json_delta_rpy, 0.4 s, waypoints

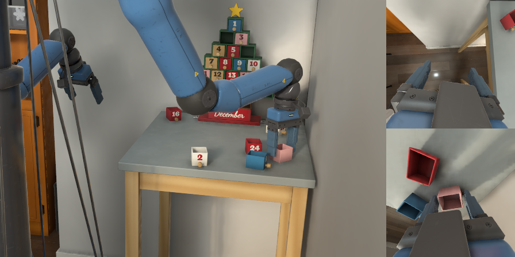R 502 -501 790, 0 0 -100, 79 -61 0, 64. L 549 149 863, 50 -5 -87, -9 -100 0, 94. Base. Camera -852 -652 1259, 91 28 -30, 30 -95 4

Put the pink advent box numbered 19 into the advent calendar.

{"right": {"grip": 0.45}, "left": {"position": {"x": 0.3, "y": -0.3, "z": -0.2}, "rotation": {"roll": 0.0, "pitch": 0.2, "yaw": 0.0}}, "base": {"forward": 0.2, "left": 0.0, "turn_left": 0.0}}
